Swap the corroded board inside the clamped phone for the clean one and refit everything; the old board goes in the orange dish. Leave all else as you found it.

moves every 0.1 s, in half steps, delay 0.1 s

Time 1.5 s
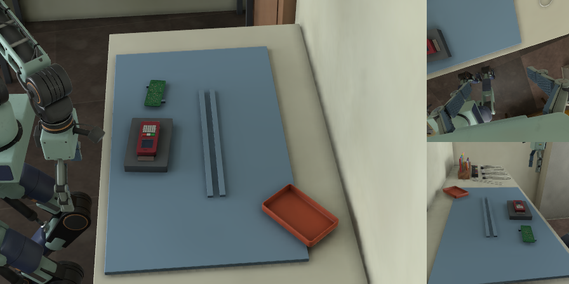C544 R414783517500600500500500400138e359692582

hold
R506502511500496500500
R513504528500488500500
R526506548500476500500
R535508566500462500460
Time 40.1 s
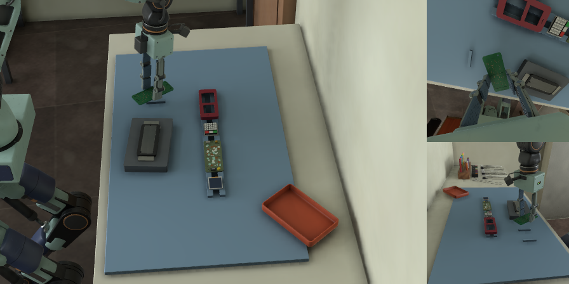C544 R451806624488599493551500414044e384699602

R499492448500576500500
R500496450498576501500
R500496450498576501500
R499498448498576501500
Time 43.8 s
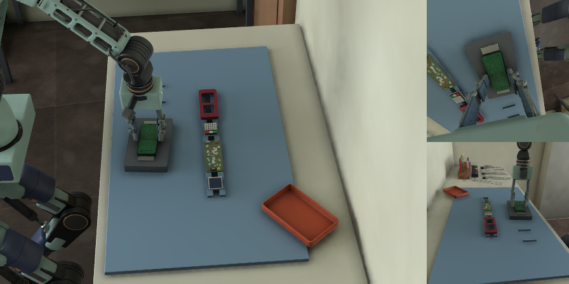C544 R450811585501599514400500506051e376696593

R500492500
R500488500
R502482499500498500500
R511480494498492501500
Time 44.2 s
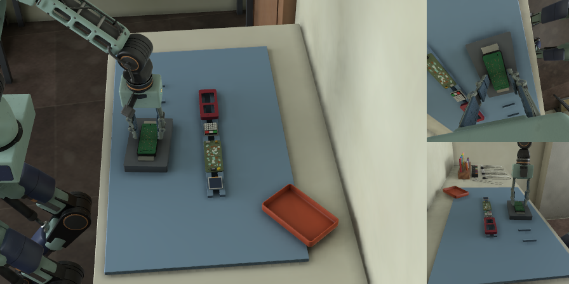C544 R450808585501599514400500506051e375695593

R522482489496482501500
R532488483490466500500
R545492476487452500461
R554494472488446497500
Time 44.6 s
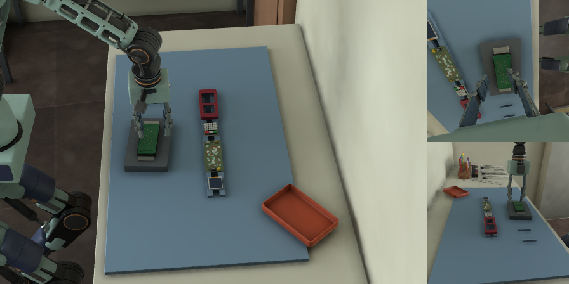C544 R455805582499600509401500487051e378696593

R560496467486442495500
R563498465486440491500
R565502466486440491500
R565504466487440490500
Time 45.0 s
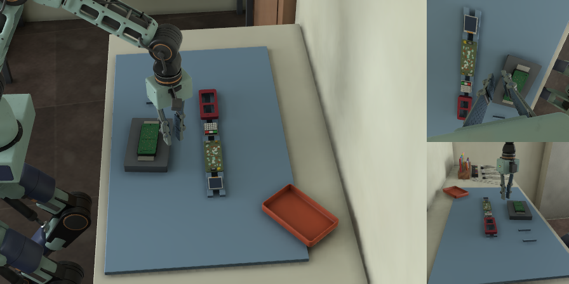C544 R468804575501600498416500446013e387700592

R566506468489440488500e524514479
R565506466489440486500
R562510466492440486500
R560514470494440485500
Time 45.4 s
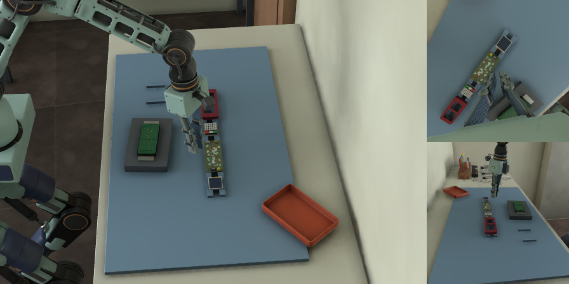C544 R482806568511599493448500414012e393704589

R557518469495440484500
R548520477497444482500
R535522483498448484500
R520522490499462488500
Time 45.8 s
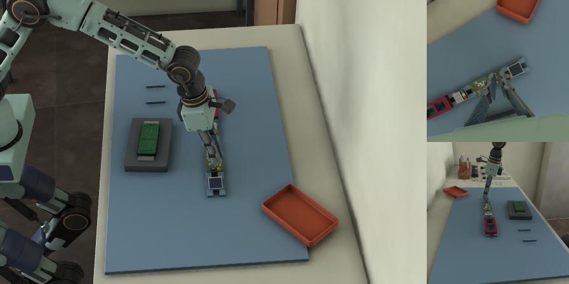C544 R494810562525597497489500401012e397707582

R509518496500478493500
R503510500500490497500
hold
hold
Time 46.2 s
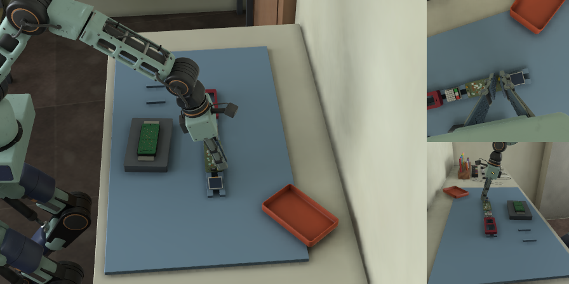C544 R496813561529596501504500400012e398709577

R499500498500500500500
hold
hold
R500504500
R500510500
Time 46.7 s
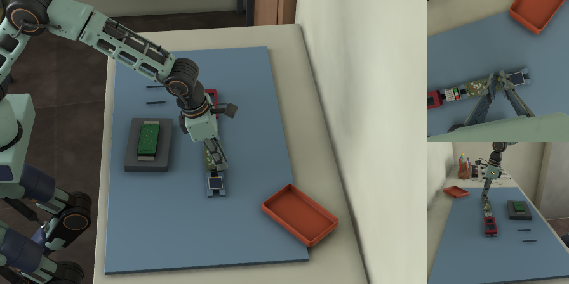C544 R496813561529596501504500400012e398709577

R500512500
R500508500
R500506500
hold
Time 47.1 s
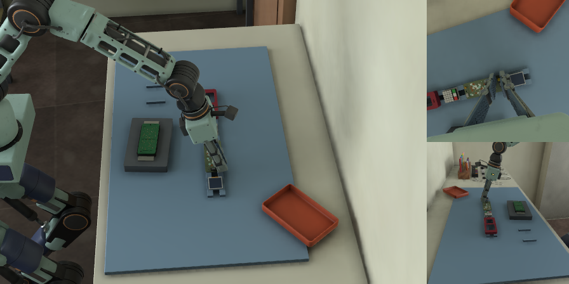C544 R496815561529596501504500400012e398709576

R500504500
hold
hold
R500500500500500500496
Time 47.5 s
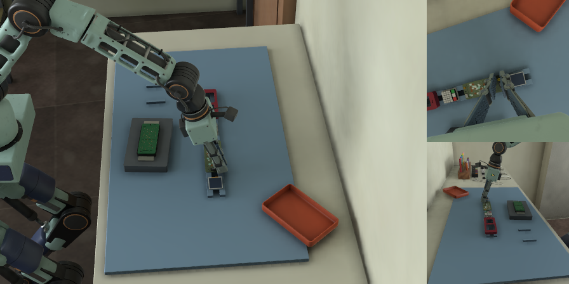C544 R496816561529596501504500400012e399709576

hold
hold
hold
hold
hold
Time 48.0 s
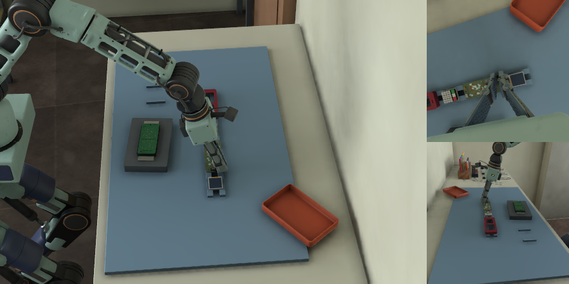C544 R496816561529596501504500400007e399709576

hold
R500498500
hold
R500498500
R500498500
hold
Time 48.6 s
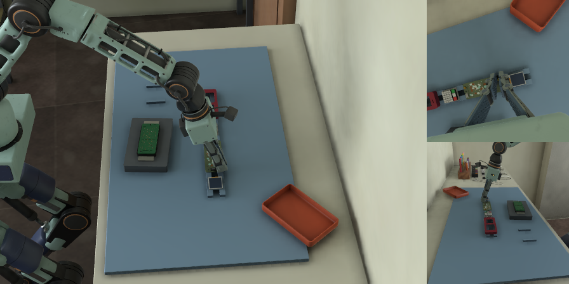C544 R496815561529596501504500400007e398709576

R500498500
R500496500
hold
hold
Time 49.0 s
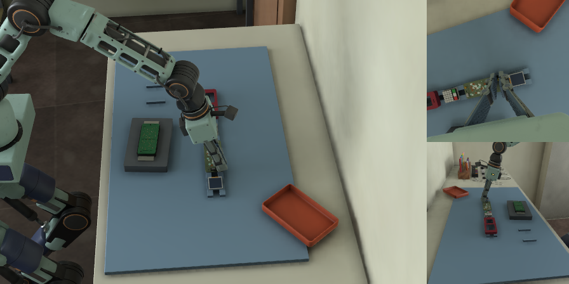C544 R496814561529596501504500400007e398709577

hold
R500496500
R500490500
R500484500
R498482501
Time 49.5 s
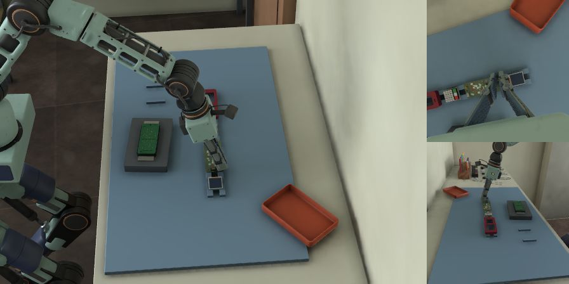C544 R496813561529596501504500400007e398709577

R490476503
R476472505500502500500
R451472512500504500500
R430478517500506500500
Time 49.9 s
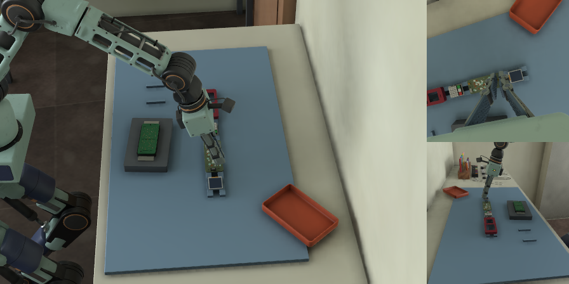C544 R493808562529596501504500400007e394706578

R416484521500506500500
R408490524500506500500
R406496526500506500500
R405500524501506502500
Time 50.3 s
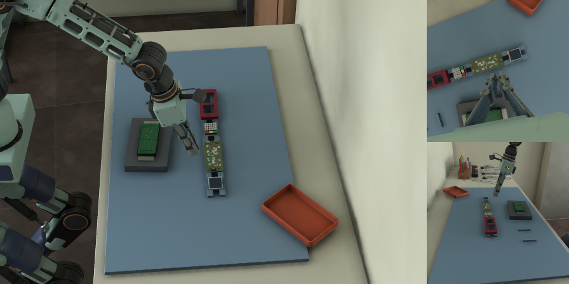C544 R476805566530595499499500400007e379697583

R414506522501506502500
R426510518501506502500
R448514514
R468516507500502503500
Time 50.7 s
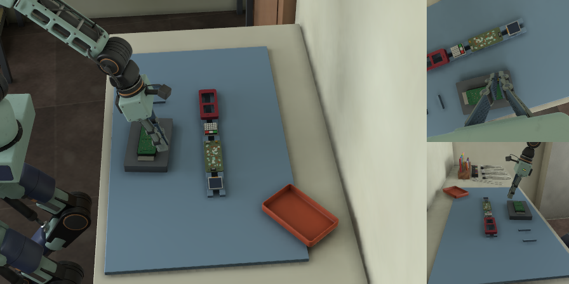C544 R457806571530595498495500400007e363692589

R485512504
hold
hold
hold
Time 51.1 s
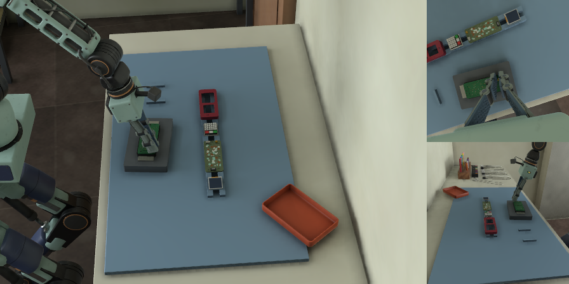C544 R453808572530596498494500400007e361692590

R500504503507500490500
R500506503512500479500
R499506498507500482500
R500506497
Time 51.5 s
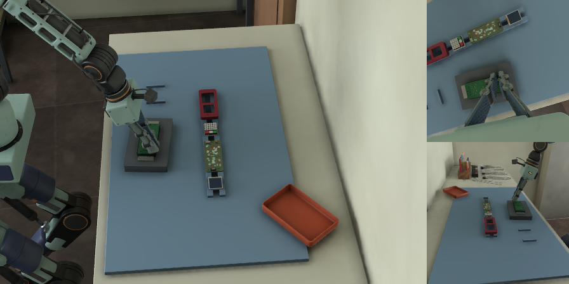C544 R453809573537593502494505400007e359692591

R500506500
R500504500
hold
hold
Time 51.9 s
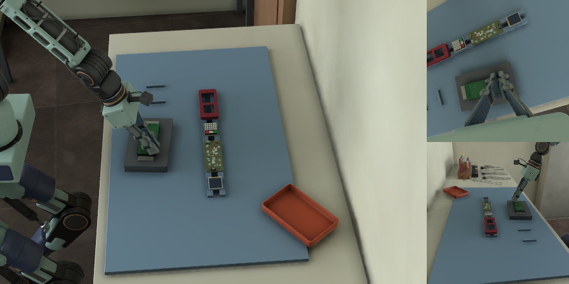C544 R453810573540592503494505400007e359692591

R498502497
R495502496
R495502496
hold
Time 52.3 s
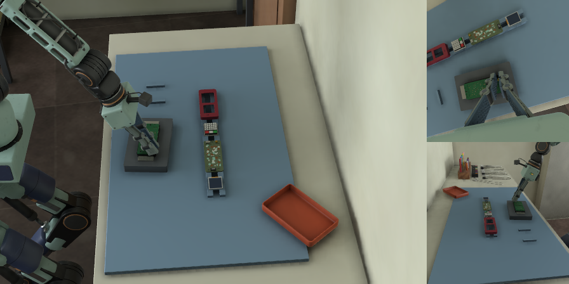C544 R452810572540592503494506400007e358692591

hold
R501502502495500514500
R505502504490500523500
R507502502492500516500
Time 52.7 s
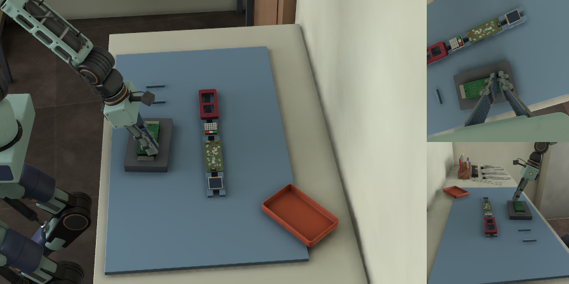C544 R452810572534594501494503400007e360692590

R503500500496500505505
hold
hold
hold
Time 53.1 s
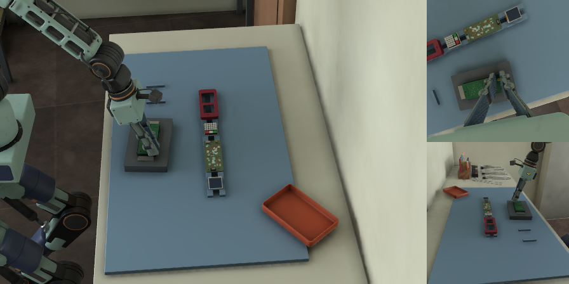C544 R453810572529596498494500400012e363692590

R500498500
R500492500
R500488500500500503500
R501492504502500519500
R501500512504500535500
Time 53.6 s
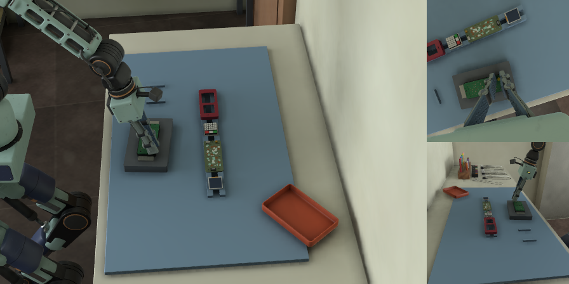C544 R453808573527596498494500400012e362692590

R504504512502500539500
R500504510501500534500
R499506506501500522500
R501510502
